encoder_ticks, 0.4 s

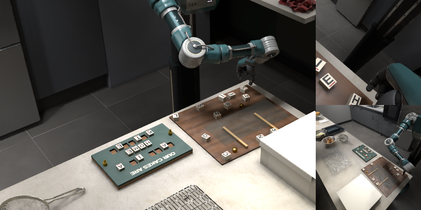R joints 55 -6 -92 80 89 -101 -112, 278 155 68, 1 0 -100, -93 -38 0, 25, tips 15 19 125, 15 74 126, 7 44 74, -10 40 66, -21 39 59. Torso joints 889. Base. Camera 1990 -693 1268, -80 21 -57, 30 95 -7
2675,1979,1004,2956,3060,893,771,25,15,19,125,15,74,126,7,44,74,-10,40,66,-21,39,59,889,0,0,2048

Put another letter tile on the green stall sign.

2673,1971,999,2945,3055,892,759,25,15,19,125,15,74,125,7,44,74,-10,40,66,-21,39,59,889,0,0,2048
